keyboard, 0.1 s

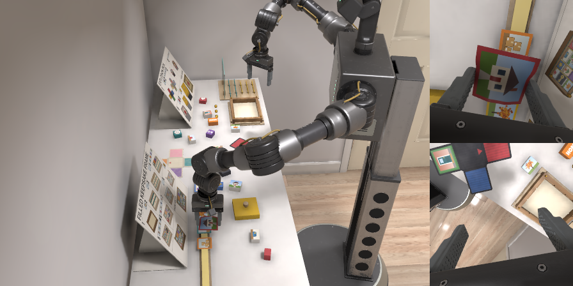R 181 1008 1812, 0 100 0, -78 0 63, 95. L -51 1223 1138, 0 100 -1, -100 0 3, 67. Base. Camera 1321, -1 60 80, 100 2 0

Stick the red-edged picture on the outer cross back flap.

L> d4 w29 e1 x1
